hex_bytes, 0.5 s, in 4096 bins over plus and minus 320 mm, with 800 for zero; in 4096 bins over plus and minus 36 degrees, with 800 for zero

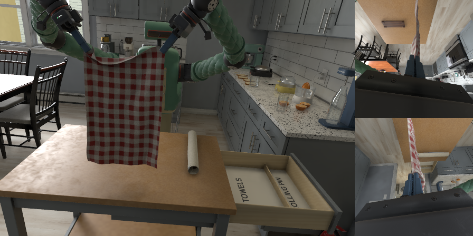R -300 106 832, 58 81 -1, -13 10 99, 2. L -39 93 856, -59 81 2, -22 -13 -97, 2. Base. Camera 1473, 3 37 93, 100 -8 0

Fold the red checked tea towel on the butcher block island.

76173F89F81F7267ACFFF9B68FA7067D673D7C1FFF800800800
